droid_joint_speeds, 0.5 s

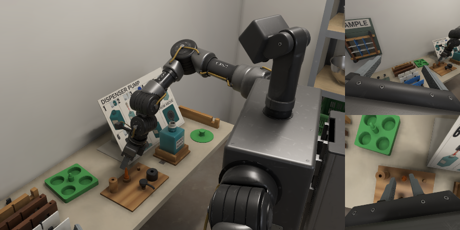R joints 94 27 -120 103 -53 -23 -25, 580 -192 877, 39 5 -92, 13 -99 1, 36. L joints -12 47 55 139 -59 9 -117, 423 391 1167, 83 -56 -7, -54 -76 -36, 110. Torso joints 757. Camera 14 769 1758, 31 -80 -52, -93 -37 1

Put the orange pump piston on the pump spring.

[-0.16, -0.02, -0.03, -0.12, 0.13, -0.08, -0.12, 0.67, 0.00, 0.00, 0.00, 0.00, 0.00, 0.00, 0.00, 0.00, 0.000]
